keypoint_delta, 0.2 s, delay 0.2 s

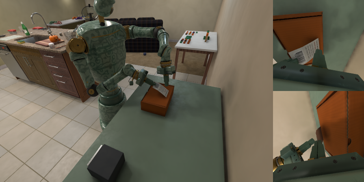R 96 498 727, 85 35 -39, -32 94 14, 0. L 177 489 710, 9 95 -30, 71 -27 -65, 0. Base. Camera 638, -3 60 80, 100 5 0

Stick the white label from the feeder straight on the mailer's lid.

R493530505499500499499500499 L492539482 B500500500
